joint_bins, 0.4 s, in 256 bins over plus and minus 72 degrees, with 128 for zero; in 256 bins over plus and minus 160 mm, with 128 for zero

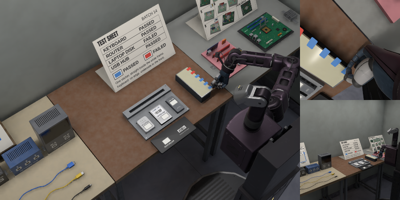R joints 63 71 -72 108 -73 69 -61, 421 -191 847, -2 93 -37, 1 -37 -93, 0, tips 14 32 91, 16 43 92, 5 36 63, -9 34 55, -18 32 50. Torso joints 568. Base. Camera -318 766 2430, 45 -35 -82, -63 -78 -2

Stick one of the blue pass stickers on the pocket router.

128 128 128 128 128 128 128 0 129 133 124 130 120 124 128 127 126 128 128 126 128 128 127 128 128 128 128
